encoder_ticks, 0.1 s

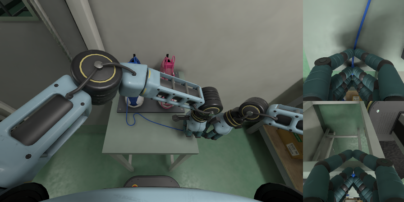R joints 94 83 -125 126 -86 48 35, 349 -229 820, 0 44 -90, -100 1 0, 0, tips 19 -7 131, 19 6 131, -19 8 132, -19 -8 131. L joints 93 -21 -114 74 -80 67 92, 352 -167 835, 0 1 -100, 100 0 0, 0, tips 19 8 131, 19 -5 131, -19 -8 129, -19 5 129. Torso joints 681. Base. Head 0 55. Camera 140 -3 1370, 56 0 -83, 0 -100 0
3119,2987,630,3477,1073,2589,2441,0,19,-7,131,19,6,131,-19,8,132,-19,-8,131,3112,1812,752,2885,1141,2815,3090,0,19,8,131,19,-5,131,-19,-8,129,-19,5,129,681,0,0,2048,2049,2673

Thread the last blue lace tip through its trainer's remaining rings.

3120,2987,630,3477,1074,2589,2440,0,19,-6,131,19,2,129,-19,1,129,-19,-3,129,3111,1811,751,2882,1140,2816,3089,0,19,5,130,19,-1,129,-19,-8,129,-19,6,129,681,0,0,2048,2049,2673
